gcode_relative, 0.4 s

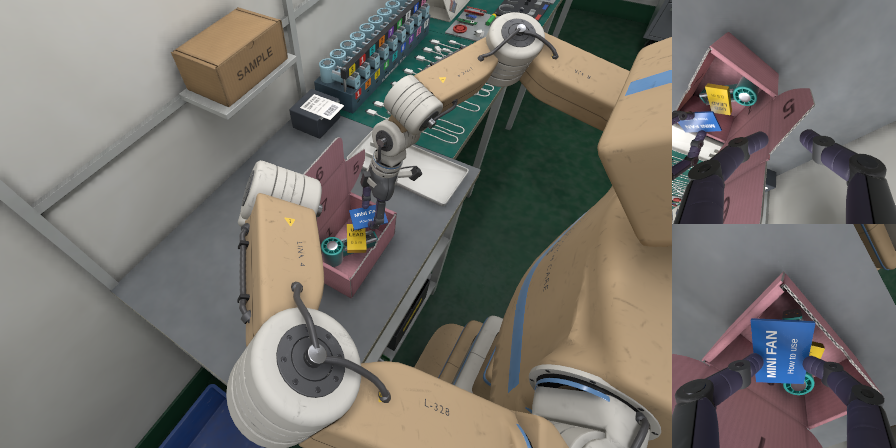R 463 -53 922, 16 14 -98, -72 70 -2, 37, tips 0 -28 146, 0 26 146. L 521 145 1032, 29 -29 -91, 69 72 -1, 30, tips 0 23 146, 0 -23 147. Base. Camera 179 406 1644, 37 -45 -81, -82 -56 -7

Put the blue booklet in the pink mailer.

T1 G91 G1 X19.5 Y46.8 Z-27.0 A0.2 B1.0 C-3.6 S22.6
T1 M100 (thumb) 0.0 0.0 0.3
T1 M100 (index) 0.0 0.8 0.1
T2 G91 G1 X0.0 Y0.7 Z-0.1 A0.0 B0.0 C0.0 S30.1
